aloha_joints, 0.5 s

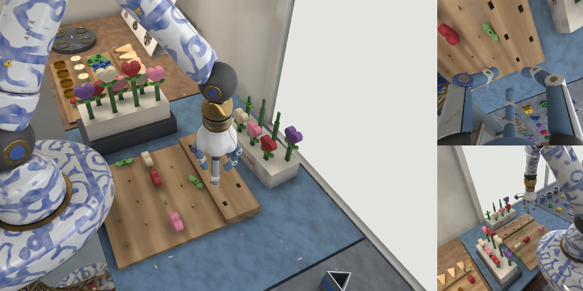R joints -22 31 -48 119 35 43 16, 437 -118 159, 2 0 -100, 44 -90 1, 45, tips 0 -31 147, 26 15 147, -26 15 147. Torso joints 588. Base. Camera 129 -568 792, 40 58 -71, 84 -54 4
[-0.385, 0.547, -0.836, 2.086, 0.615, 0.749, 0.277, 0.31, 0.000, -0.031, 0.147, 0.026, 0.015, 0.147, -0.026, 0.015, 0.147, 0.588, 0.000, 0.000, 0.000]

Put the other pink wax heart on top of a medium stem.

[-0.229, 0.489, -0.706, 2.446, 0.819, 0.431, -0.026, 0.31, 0.000, -0.030, 0.147, 0.026, 0.015, 0.147, -0.026, 0.015, 0.147, 0.588, 0.000, 0.000, 0.000]
